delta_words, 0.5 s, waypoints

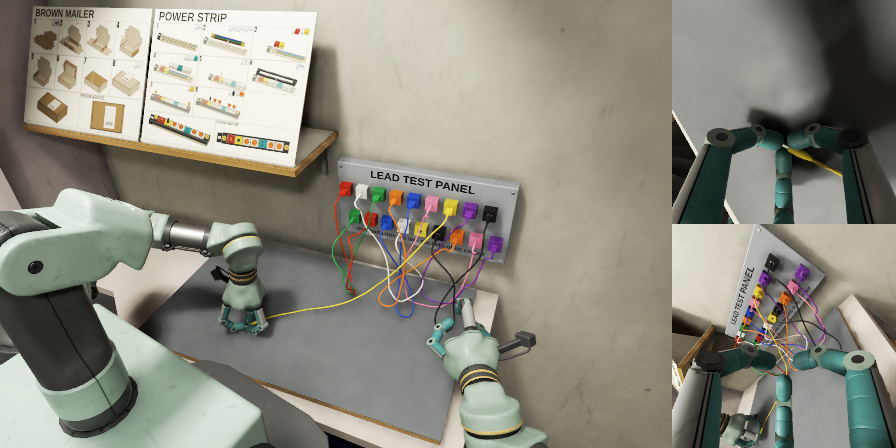R 189 614 593, 4 12 99, 0 99 -12, 22, tips 0 -18 132, 16 10 132, -16 10 132. L -252 785 744, -11 99 -5, 11 7 99, 7, tips 0 13 131, 9 -5 131, -10 -6 131. Base. Camera 799, -3 56 83, 100 6 0

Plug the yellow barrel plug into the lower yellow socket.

R right 0 open 1t500500500i500500500m500500500 L right 3 up 27 near 3 cw 5 close 7t500497499i498501498m503502498 B500500500
